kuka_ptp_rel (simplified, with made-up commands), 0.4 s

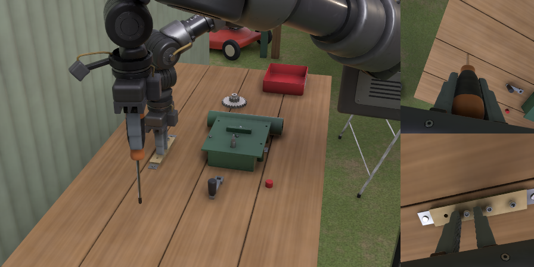R joints 80 -12 -115 45 -67 9 -34, 584 1 23, 0 0 -100, 8 -100 0, 20. L joints 131 53 -127 117 -76 19 -14, 451 391 293, 0 0 -100, 30 -95 0, 29. Torso joints 802. Base. Camera 98 1060 721, 29 -82 -49, -94 -33 -1

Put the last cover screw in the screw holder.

R: PTP_REL {A1 0.09, A2 0.47, A3 2.75, A4 0.20, A5 -2.03, A6 -1.71, A7 6.92}
L: GRIP(0.4)
